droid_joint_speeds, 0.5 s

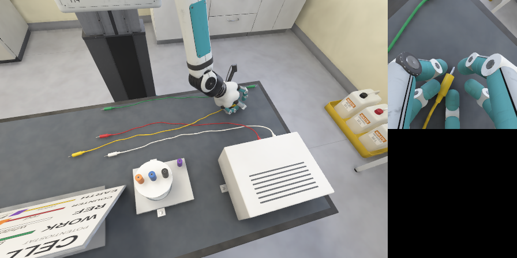R joints -35 63 99 102 39 -47, 448 468 876, -6 71 -70, 97 -13 -22, 31, tips 0 -24 147, 23 -7 147, 14 19 147, -13 18 147, -22 -7 146. Torso joints 835. Base. Camera 853 133 1444, -48 18 -86, 25 97 6

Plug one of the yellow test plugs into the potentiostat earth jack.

[0.00, 0.03, -0.02, 0.01, 0.00, -0.02, 0.92, 0.000, 0.010, -0.002, -0.016, 0.005, -0.003, -0.007, -0.009, -0.003, 0.006, -0.010, -0.004, 0.013, 0.004, -0.003, 0.000, 0.000, 0.000, 0.000]
